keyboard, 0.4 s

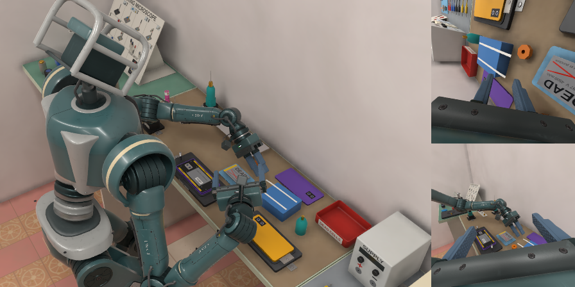R 65 928 993, 1 7 100, 98 -20 0, 110. L 157 1138 1226, 50 65 -58, -42 76 49, 38. Base. Camera 1203, 0 64 77, 100 0 0

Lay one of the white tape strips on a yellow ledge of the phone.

L> d5 f6 s3 x2
